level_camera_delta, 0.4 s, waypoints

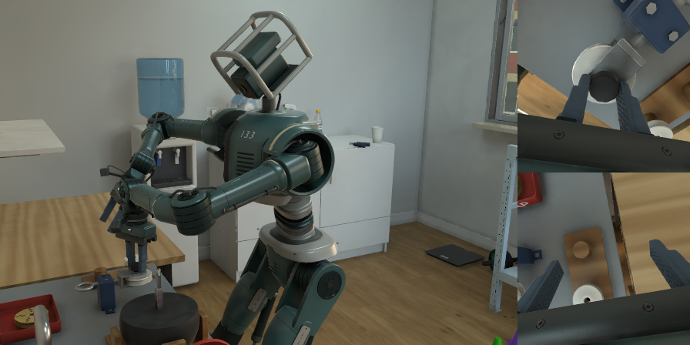R -453 517 1528, -48 84 -24, -45 0 89, 104. L -328 576 1351, -1 100 -2, -83 0 56, 32. Base. Camera 679, 0 23 97, 100 -1 0

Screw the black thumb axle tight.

R500500500 L500501500499594499488 B500500500
